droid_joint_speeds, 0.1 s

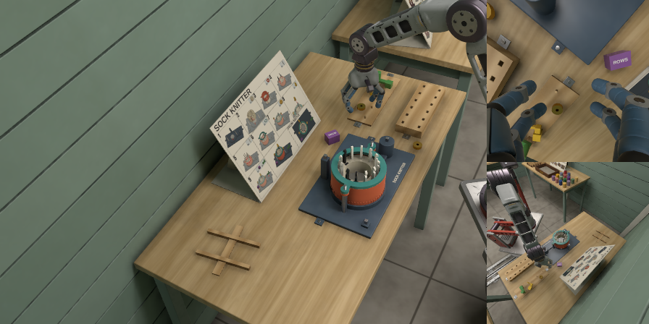R joints 52 27 102 0 51 -55, 650 -428 113, 0 1 -100, 100 6 0, 74, tips 18 -50 147, 18 40 146, -18 40 146, -18 -40 147. Torso joints 312. Camera 1029 940 1335, 2 -69 -72, -99 8 -10

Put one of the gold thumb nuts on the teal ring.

[0.25, 0.31, -0.30, 0.02, -0.02, -1.11, 0.56, 0.000, 0.029, 0.000, 0.000, -0.034, 0.000, 0.000, -0.034, 0.000, 0.000, 0.036, 0.000, 0.000]
